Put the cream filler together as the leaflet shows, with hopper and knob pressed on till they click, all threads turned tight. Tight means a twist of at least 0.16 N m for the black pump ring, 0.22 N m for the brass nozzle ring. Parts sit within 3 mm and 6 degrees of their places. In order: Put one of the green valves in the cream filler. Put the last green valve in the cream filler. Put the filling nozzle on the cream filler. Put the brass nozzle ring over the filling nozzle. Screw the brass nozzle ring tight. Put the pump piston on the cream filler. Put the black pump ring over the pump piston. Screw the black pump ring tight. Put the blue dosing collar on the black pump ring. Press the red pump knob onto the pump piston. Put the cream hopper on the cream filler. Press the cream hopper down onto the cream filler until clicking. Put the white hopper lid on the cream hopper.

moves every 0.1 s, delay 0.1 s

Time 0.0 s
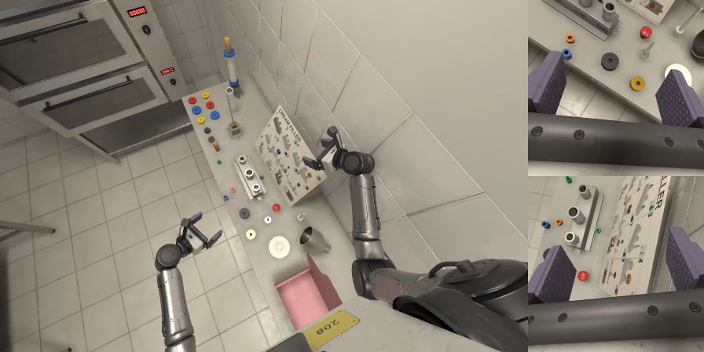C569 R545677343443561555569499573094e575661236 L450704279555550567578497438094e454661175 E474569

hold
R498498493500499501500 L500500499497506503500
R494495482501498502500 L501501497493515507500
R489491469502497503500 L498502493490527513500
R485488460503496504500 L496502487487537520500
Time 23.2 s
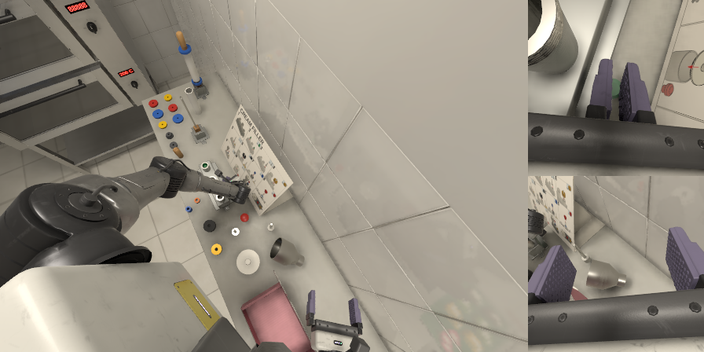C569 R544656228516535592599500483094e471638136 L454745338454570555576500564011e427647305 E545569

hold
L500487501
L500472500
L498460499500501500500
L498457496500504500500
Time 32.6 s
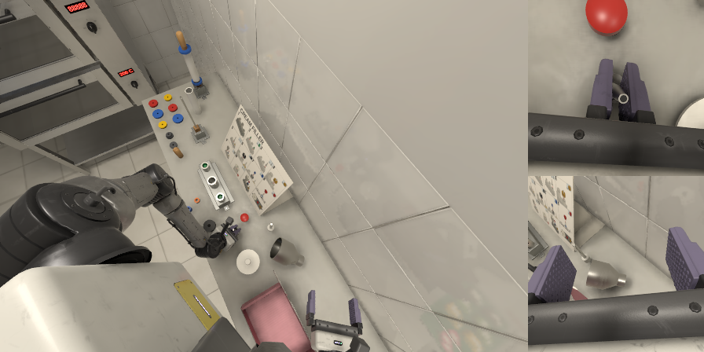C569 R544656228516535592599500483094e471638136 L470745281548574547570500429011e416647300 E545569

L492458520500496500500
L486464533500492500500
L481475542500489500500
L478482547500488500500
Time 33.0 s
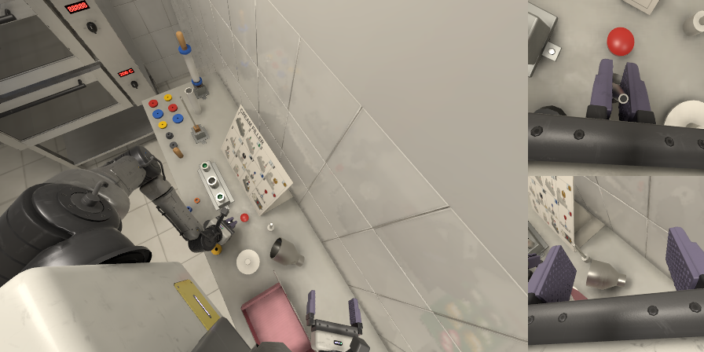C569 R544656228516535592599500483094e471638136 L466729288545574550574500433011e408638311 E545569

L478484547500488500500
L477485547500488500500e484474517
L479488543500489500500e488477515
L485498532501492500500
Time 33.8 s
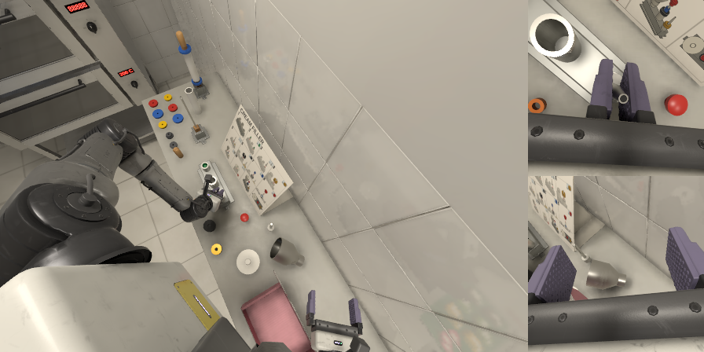C569 R544656228516535592599500483094e471638136 L452723317531574560589500454011e398624320 E545569

hold
L500501499
L499502500
L499503500
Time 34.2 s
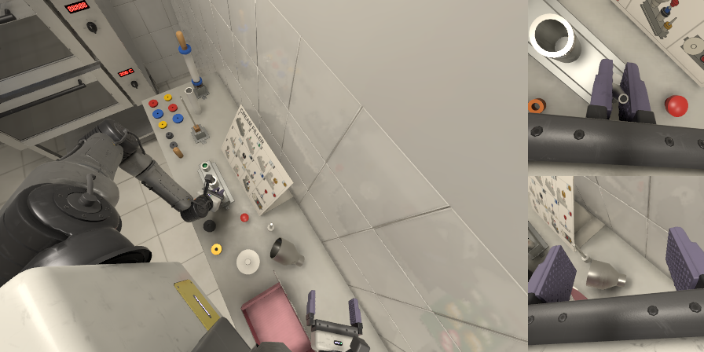C569 R544656228516535592599500483094e471638136 L452723317530574560589500455011e398624320 E545569

L500504500
L500505500
L500505500
L500505500
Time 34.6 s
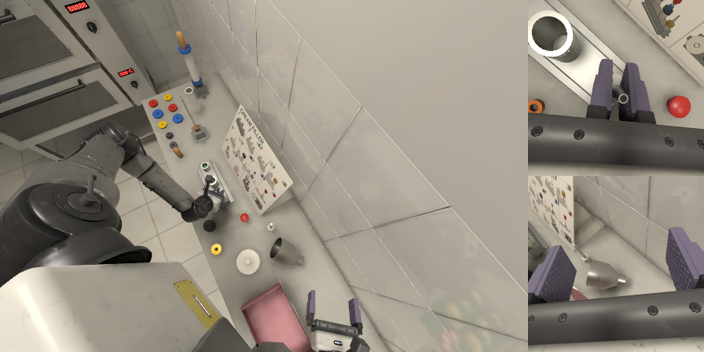C569 R544656228516535592599500483094e471638136 L452725317530574560589500455011e399625319 E545569

L500504500
hold
hold
L500500500
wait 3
L500500500500500500510
L500500500500500500508
hold
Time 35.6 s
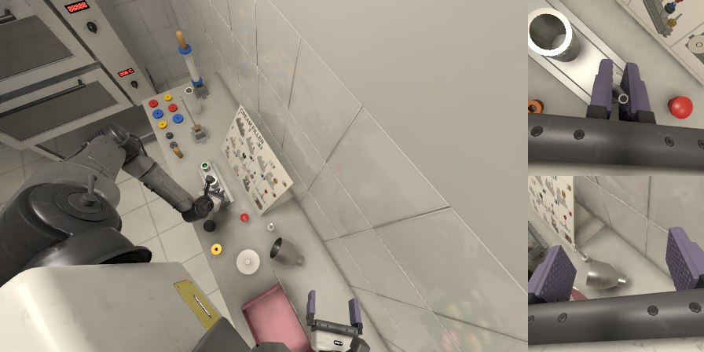C569 R544656228516535592599500483094e471638136 L452726317530574560589500455011e399626319 E545569

hold
hold
hold
L500497498500500500510
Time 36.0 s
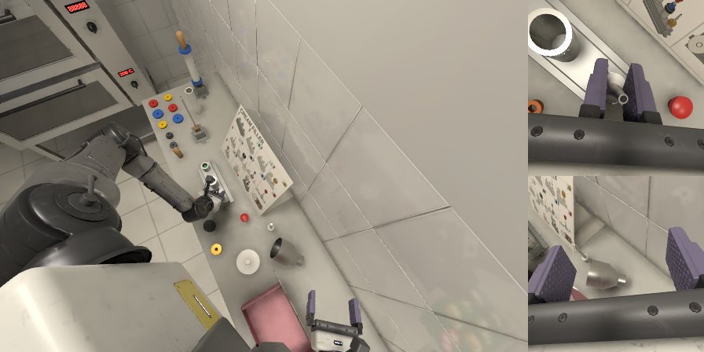C569 R544656228516535592599500483094e471638136 L452726317530574560589500455019e399626319 E545569

L500489492500501500500
L499487481499503500540
L497496465499506500540
L498507453499508500536
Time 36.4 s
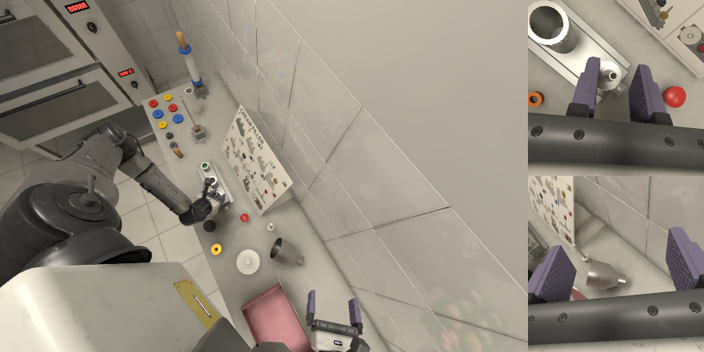C569 R544656228516535592599500483094e471638136 L452722312532574559588500452037e397624319 E545569

L499511447500508500500
L499511448500508501500
L497511448499509501500
L497511449499509500500e508520480
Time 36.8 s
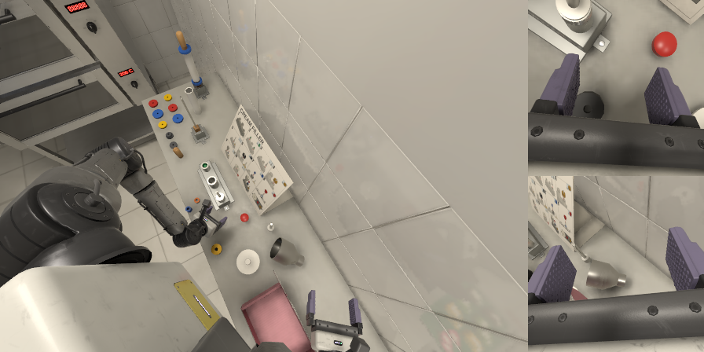C569 R544656228516535592599500483094e471638136 L451726290538575554581500442068e398632312 E545569

L498511449499508500500
L499513450499508501500
L498518454499508501500
L498522464500506500500
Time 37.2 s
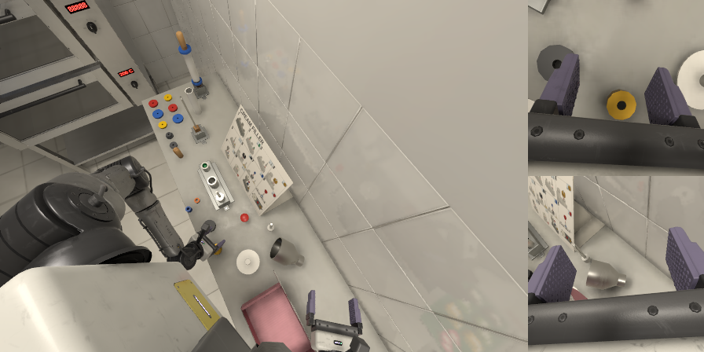C569 R544656228516535592599500483094e471638136 L450732269544576548573500432068e401641302 E545569

L499522480500503500500
L500518493
L500509500
hold
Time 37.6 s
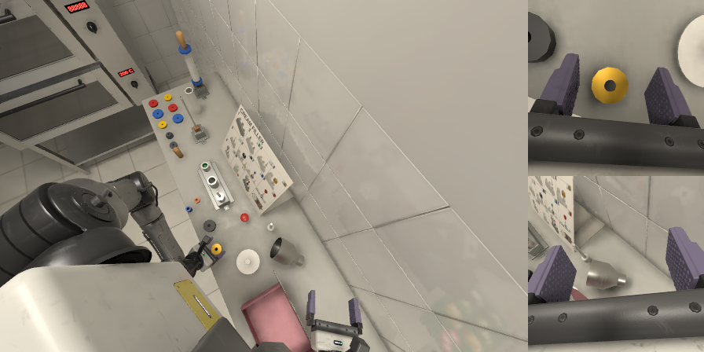C569 R544656228516535592599500483094e471638136 L450740261546576546571500429068e405647294 E545569

hold
L500500500
L500505500500500500494
L500515501
L500522501
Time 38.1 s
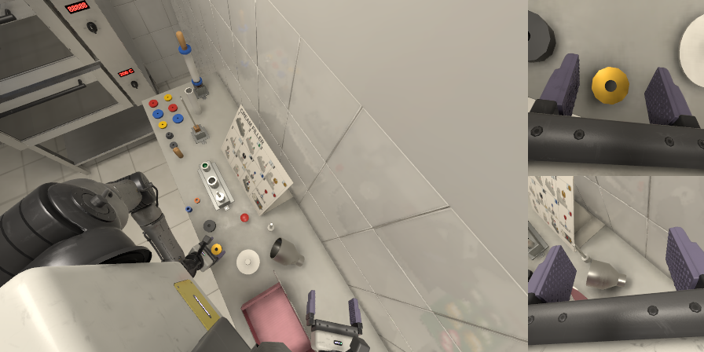C569 R544656228516535592599500483094e471638136 L450741261546576546571500429068e405648293 E545569

L500522500
L500516499
L500508500
hold
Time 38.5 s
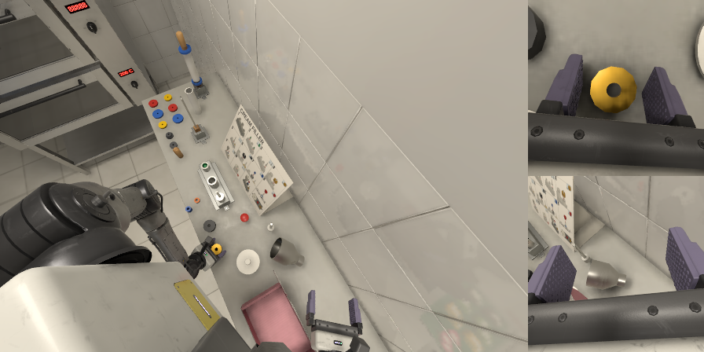C569 R544656228516535592599500483094e471638136 L450749261546576546570500429062e408651288 E545569

hold
L499500500500500500460
L499500500500500500460
L500500500500500500460
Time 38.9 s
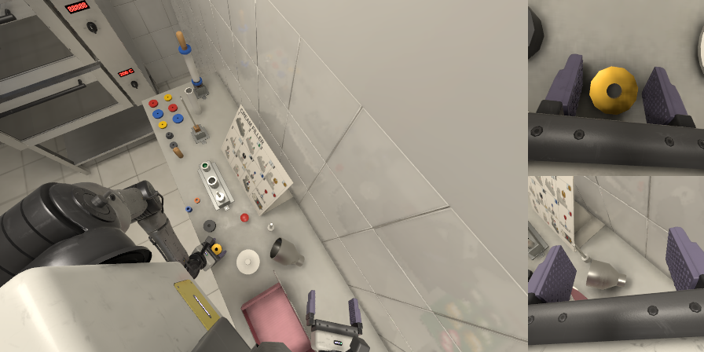C569 R544656228516535592599500483094e471638136 L450750261546576546571500429062e409651288 E545569

hold
L500500500500500500460
L500500500500500500460
L500500500500500500490
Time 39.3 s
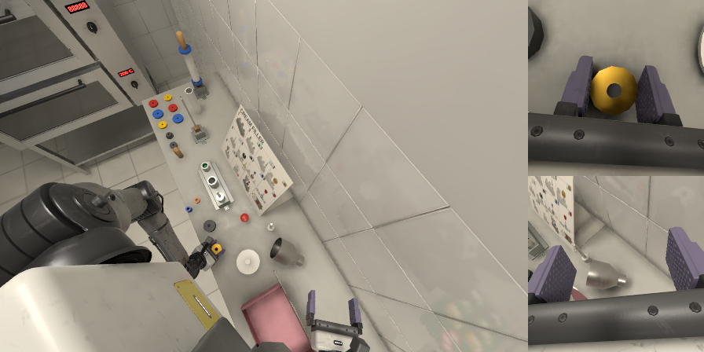C569 R544656228516535592599500483094e471638136 L450750262546576546571500429045e409651288 E545569

L500500500500500500490
L500500500500500500490
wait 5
L500489503500498500500e498496510
L500478508500496500500
L500473518500490500500
L499474525500485500500
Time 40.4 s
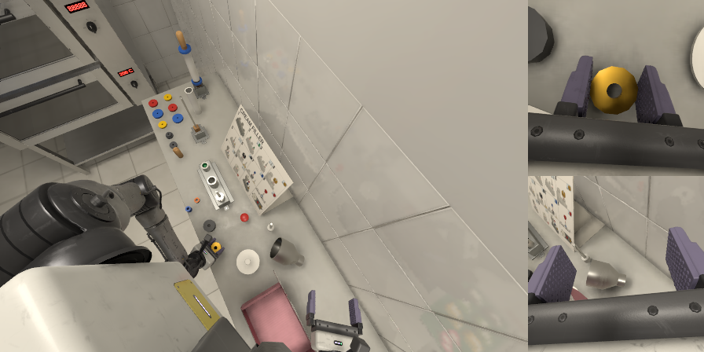C569 R544656228516535592599500483094e471638136 L450744264544576548574500432045e407649291 E545569

L500475528500482500500
L500476529500482500500
L500477529500482500500
L500477529500482500500
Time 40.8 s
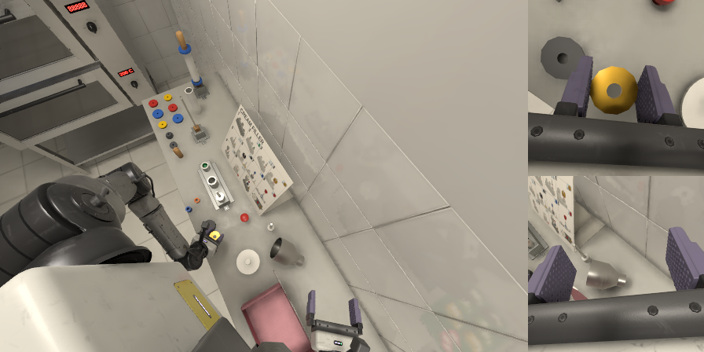C569 R544656228516535592599500483094e471638136 L449733275530577557588500453045e402643298 E545569

L500477529501481500500
L499477529501481500500
L499477528500482500500
L500477528500482500500e497487514
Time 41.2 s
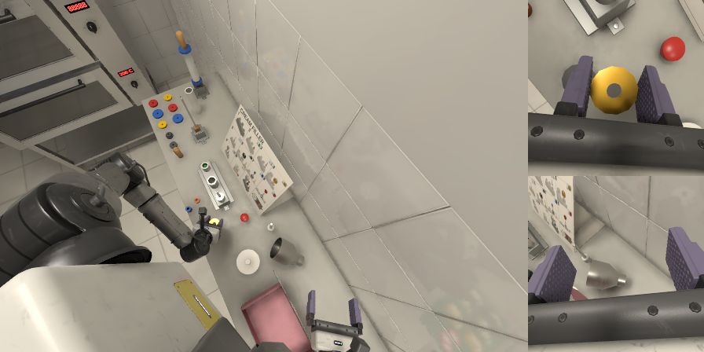C569 R544656228516535592599500483094e471638136 L449724288513576563598500479045e398638304 E545569

L500477528500482500500e498488514
L500477528501482500500
L499477528501482500500
L499476528500482500500
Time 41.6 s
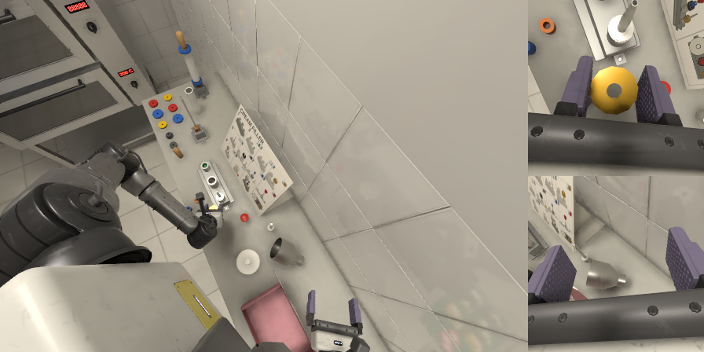C569 R544656228516535592599500483094e471638136 L449714300496576565600500505045e396633309 E545569

L499476528500482500500
L499477528500482500500
L500480527500481500500
L500486525500482500500
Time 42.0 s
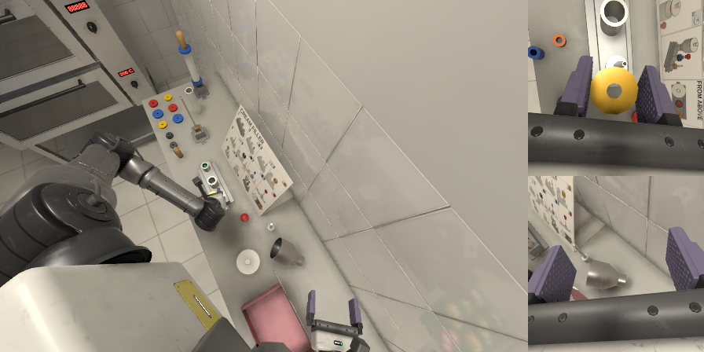C569 R544656228516535592599500483094e471638136 L448704311480577561595500532045e395628314 E545569

L500505517501488500500
L500522509501495500500
L500526501500499500500
L500520500
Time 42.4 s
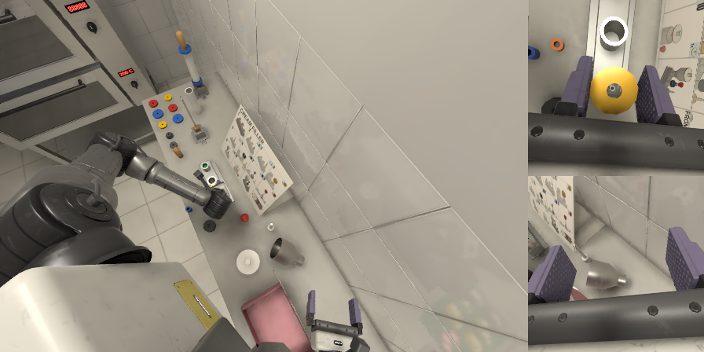C569 R544656228516535592599500483094e471638136 L448708318471576558589500546045e396628315 E545569

L500511500
hold
hold
hold
L500501500
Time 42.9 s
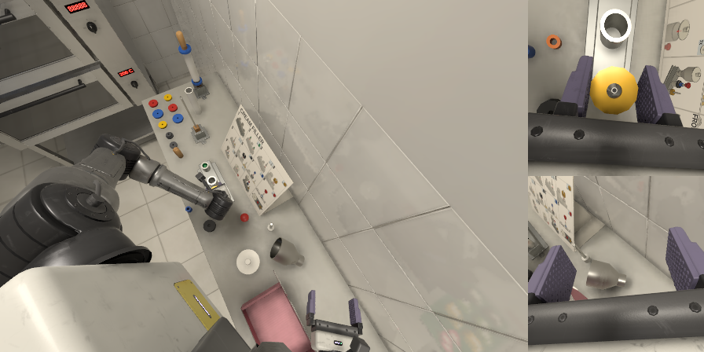C569 R544656228516535592599500483094e471638136 L448712317471576558589500545045e398631313 E545569

L500504500
L500511500
L500518500
L500523499
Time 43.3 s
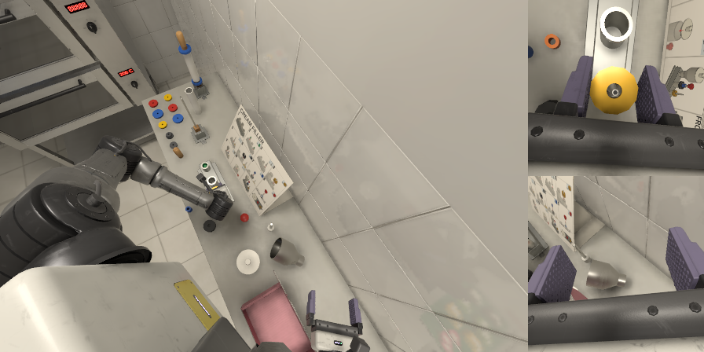C569 R544656228516535592599500483094e471638136 L448715318471576558589500545045e399632313 E545569

L500524499
L500522499
L500518500
L500513500
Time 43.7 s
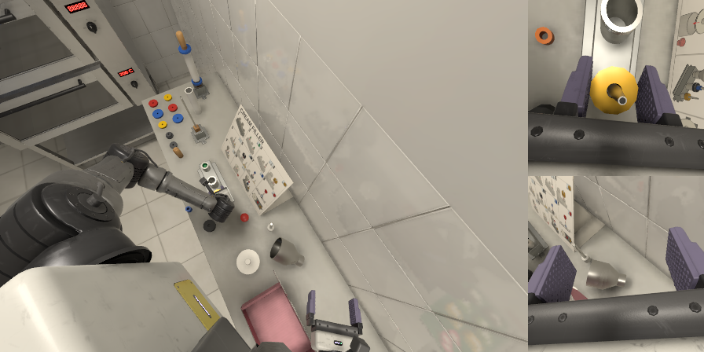C569 R544656228516535592599500483094e471638136 L448725317471576558589500545045e402636309 E545569

L500509500
L500506500
L500507500
L500508500
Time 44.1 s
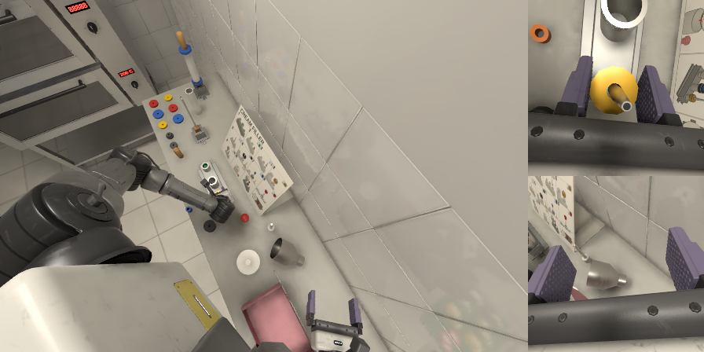C569 R544656228516535592599500483094e471638136 L448727317471576558589499545045e403638308 E545569

hold
hold
hold
L501501500
L501496500
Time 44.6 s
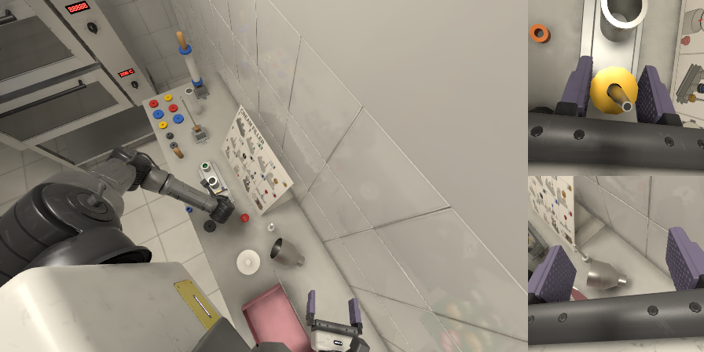C569 R544656228516535592599500483094e471638136 L448727317472576558589499545045e403638308 E545569

L501495500
hold
hold
hold
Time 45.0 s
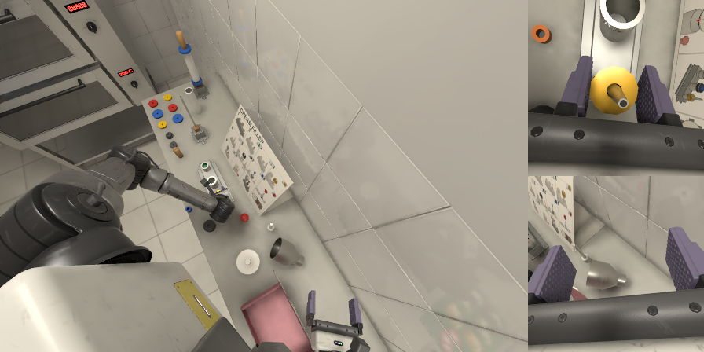C569 R544656228516535592599500483094e471638136 L449726317471576558589500545045e403637309 E545569

L500499500501500501500
L500500499503500502500
L500503499
L500506499
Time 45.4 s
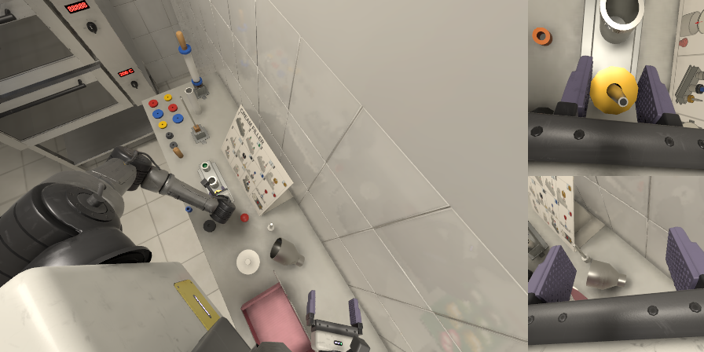C569 R544656228516535592599500483094e471638136 L449726317470574560589500545045e403638308 E545569

L500507500
L500506500e505502500
L500504500
hold
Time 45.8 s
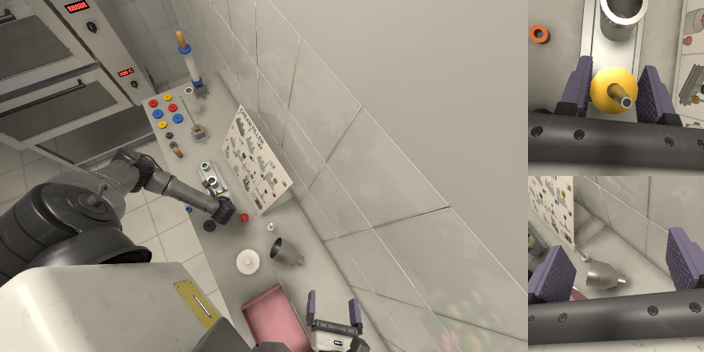C569 R544656228516535592599500483094e471638136 L449729317469574560589500545045e405639307 E545569

hold
L500500500
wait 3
L501501500500509500506
L502501501500521500500
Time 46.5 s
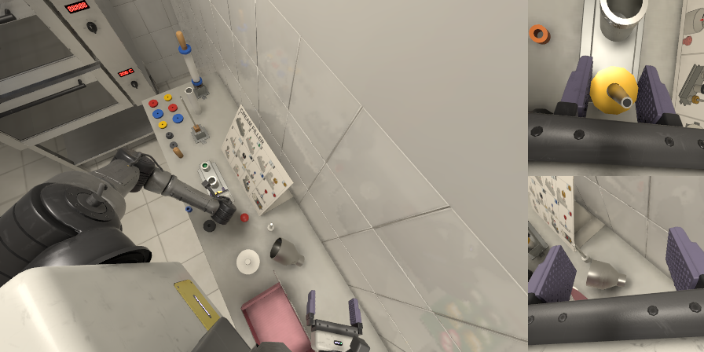C569 R544656228516535592599500483094e471638136 L449729317470574560590500544045e405639308 E545569

L503502501500534500500
L505502501500542500500
L505502500500547500500
L506502499500548500500
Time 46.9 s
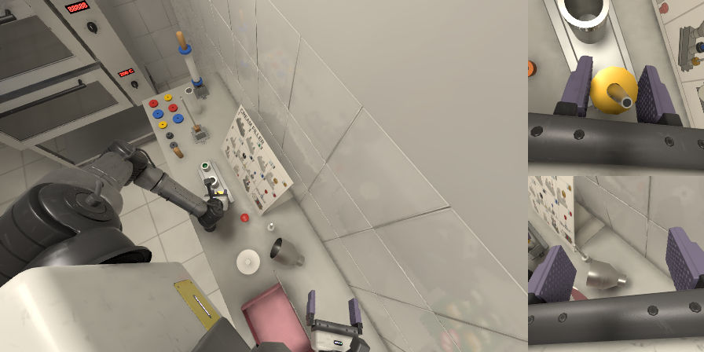C569 R544656228516535592599500483094e471638136 L450729318503574567600500495045e401635311 E545569

L506502498500548500500
L505502497500548500500
L505501496500549500500e496480516
L504501495500547501500e500482516
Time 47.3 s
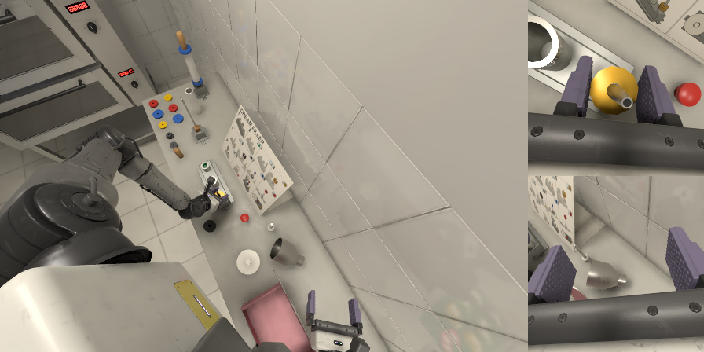C569 R544656228516535592599500483094e471638136 L453729317546574549573500432045e396626317 E545569

L503502495500539501500
L501502496500528501510
L501502498500515501500
hold
